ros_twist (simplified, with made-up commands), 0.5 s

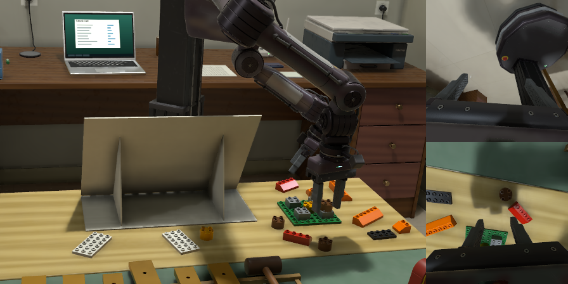R 421 -318 829, 0 0 -100, -63 -77 0, 50. L 185 349 643, -46 -19 -87, 21 -97 10, 110. Base. Camera 642 -1711 1472, -33 88 -34, 93 37 6

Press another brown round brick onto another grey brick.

right_twist: {linear: {x: 0.029, y: -0.086, z: -0.040}, angular: {x: 0.01, y: 0.00, z: 0.15}}
right_gripper: {position: 0.050}
left_twist: {linear: {x: 0.000, y: 0.000, z: 0.000}, angular: {x: 0.00, y: 0.00, z: 0.00}}
left_gripper: {position: 0.110}
cmd_vel: {linear: {x: 0.000, y: 0.000}, angular: {z: 0.000}}
